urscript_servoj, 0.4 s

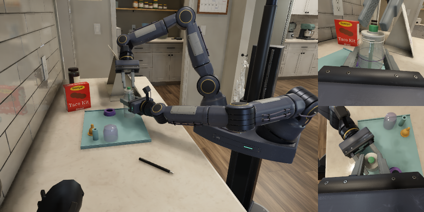R joints 68 7 13 90 26 78 -112, 353 -472 167, 43 48 -77, 75 -67 1, 29. L joints -26 99 58 58 43 19 54, 351 -481 97, -18 -98 0, -98 18 0, 54. Torso joints 520. Base. Camera 1103 220 480, -76 -53 -38, -58 82 3
servoj([1.1786, 0.1171, 0.2247, 1.5728, 0.4618, 1.3665, -1.9596]) # right
rq_move(188) # right
servoj([-0.4589, 1.7230, 1.0179, 1.0064, 0.7442, 0.3376, 0.9355]) # left
rq_move(130) # left
set_torso([0.520])
set_base([0.000, 0.000, 0.0000])

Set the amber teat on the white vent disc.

servoj([1.1703, 0.1047, 0.2269, 1.5447, 0.4596, 1.3981, -1.9307]) # right
rq_move(154) # right
rq_move(153) # left
set_base([0.000, 0.000, 0.0001])
